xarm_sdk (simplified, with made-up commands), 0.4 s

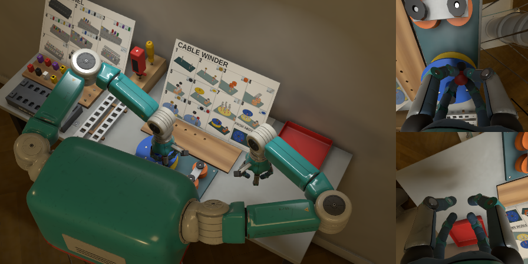R 333 -319 186, 0 -1 -100, 95 30 -1, 30, tips 0 -22 123, 22 0 123, 0 22 123, -22 0 123. L 320 -2 121, -1 0 -100, -84 -54 1, 15, tips 0 13 123, 15 0 122, 0 -16 123, -14 0 122. Base. Camera -544 -460 1675, 53 21 -82, 37 -93 1
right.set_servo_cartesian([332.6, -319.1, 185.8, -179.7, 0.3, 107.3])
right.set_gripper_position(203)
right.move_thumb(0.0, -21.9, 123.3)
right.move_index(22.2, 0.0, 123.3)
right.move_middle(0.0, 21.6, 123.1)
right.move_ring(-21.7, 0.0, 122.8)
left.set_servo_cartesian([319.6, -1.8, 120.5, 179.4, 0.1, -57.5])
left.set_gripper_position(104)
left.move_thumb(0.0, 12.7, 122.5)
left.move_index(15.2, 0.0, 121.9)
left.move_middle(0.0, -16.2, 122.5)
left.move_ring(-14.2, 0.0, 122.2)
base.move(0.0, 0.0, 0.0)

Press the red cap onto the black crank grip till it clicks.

right.set_servo_cartesian([332.5, -319.3, 185.6, -179.7, 0.2, 107.3])
right.set_gripper_position(202)
right.move_index(21.9, 0.0, 122.9)
right.move_middle(0.0, 21.8, 123.3)
right.move_ring(-21.7, 0.0, 122.6)
left.set_servo_cartesian([319.3, -2.0, 123.8, 179.5, 0.1, -57.5])
left.set_gripper_position(147)
left.move_thumb(0.0, 17.0, 122.9)
left.move_index(19.3, 0.0, 122.3)
left.move_middle(0.0, -20.0, 122.9)
left.move_ring(-18.1, 0.0, 122.5)
